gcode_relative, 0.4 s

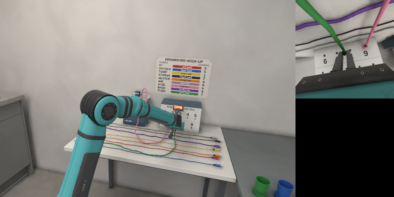R 892 -283 63, 83 6 -56, -8 100 0, 12. Camera -336 -468 652, 91 30 -30, 33 -94 4

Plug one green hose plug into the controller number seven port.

G91 G1 X15.6 Y7.9 Z-6.0 A0.0 B-0.1 C0.5 S0.0
